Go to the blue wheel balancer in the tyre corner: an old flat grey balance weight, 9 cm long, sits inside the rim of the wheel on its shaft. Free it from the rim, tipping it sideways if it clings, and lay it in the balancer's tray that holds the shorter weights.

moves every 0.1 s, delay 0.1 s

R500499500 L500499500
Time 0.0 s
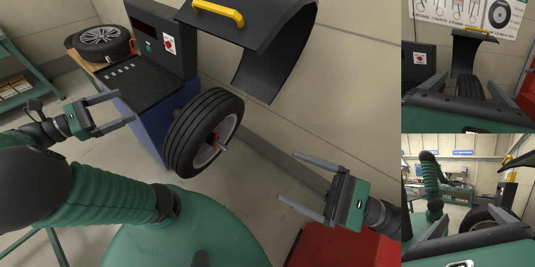C556 R555595280414507551546470583110e589565176 L441584335581507559558509419110e446544260

B501499503
B503496511
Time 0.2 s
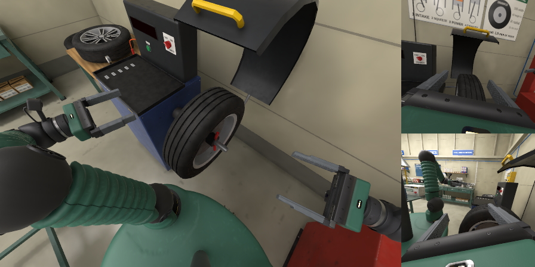C556 R555595280414507551546470583110e589565176 L441584335581507559558509419110e447544260

B505493522
B508490532
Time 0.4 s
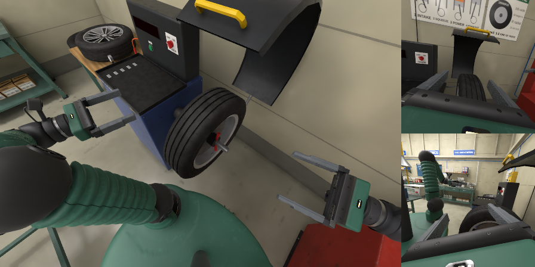C556 R555595280414507551546470583110e590565175 L441584335581507559558509419110e447544260

L502498498 B511487542
B513483551
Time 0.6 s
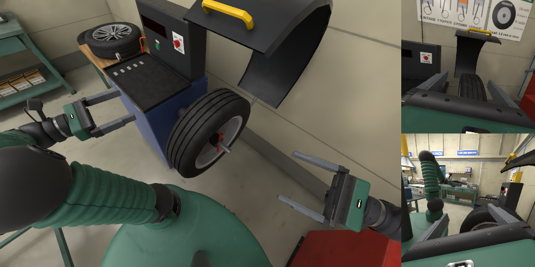C556 R555595280414507551546469583110e590565176 L441584334581507559558509419110e447544260

B515481559
B517480566
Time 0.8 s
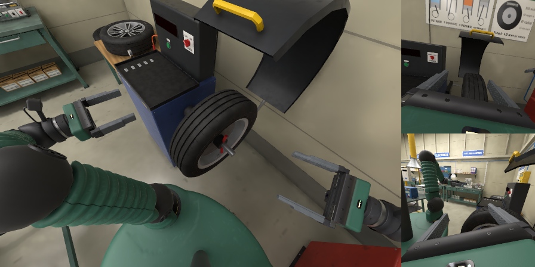C556 R555595280414507551546469583110e587565173 L441584334581507559558509419110e447544261

R501499499 B519478571
B520477574
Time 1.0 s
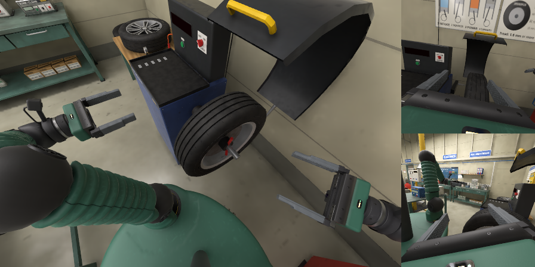C556 R555595280414507551546469583110e586565173 L441584334581507559558509419110e446544261

B521477576
B521476577
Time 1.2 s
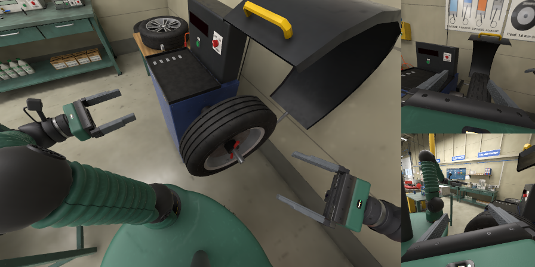C556 R555595280414507550546470583110e586565173 L441584335581507559558509419110e446544262

B520476576
B519478573
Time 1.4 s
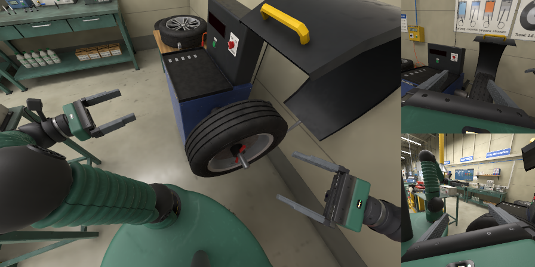C556 R555595280414507550546470583110e589565176 L441584334581507559558509419110e446544260

B518479569
B516480563
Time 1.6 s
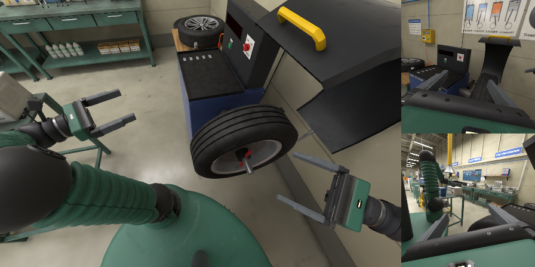C556 R555595280414507550546470583110e586565174 L441584335580507559558509419110e446544261

B515482556
B513485549
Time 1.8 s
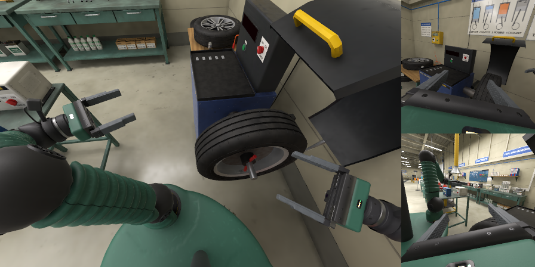C556 R555595280414507550546470583110e589565176 L441584335580507559558509419110e446544260

B510488540
B507491529
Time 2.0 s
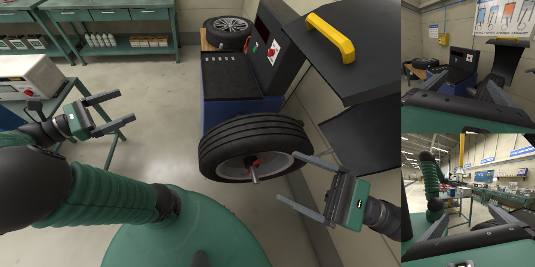C556 R555595280414507550546470583110e587565175 L441584335580507559558509419110e445544261

B504494518
B502498508
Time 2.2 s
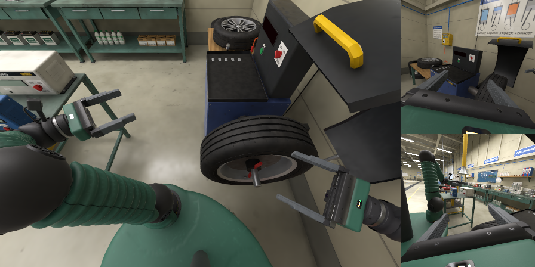C556 R555595280414507550546470583110e588565176 L441584335580507559558509419110e446544260

hold
hold
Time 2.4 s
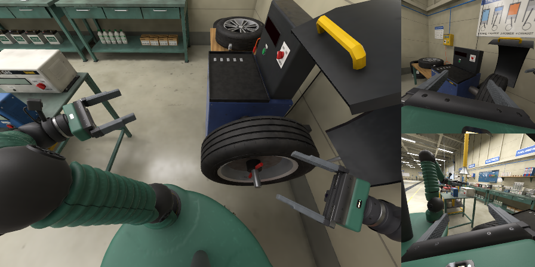C556 R555595280414507551546470583110e589565176 L441584335580507559558509419110e446544260

hold
hold
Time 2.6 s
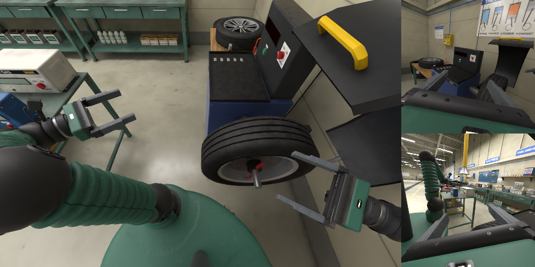C556 R555595280414507551546470583110e589565176 L441584334581507559558509419110e447544260

hold
R507510494498500498460
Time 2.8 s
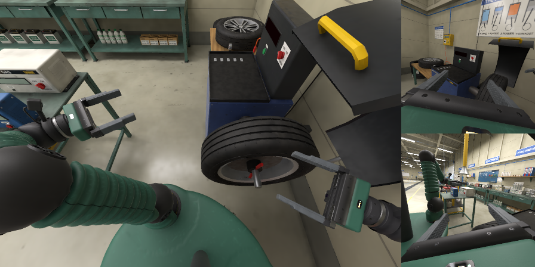C556 R555595280414507551546470583110e589565176 L441584335581507559558509419110e446544260

R515523489495501496460
R521535485493501495460
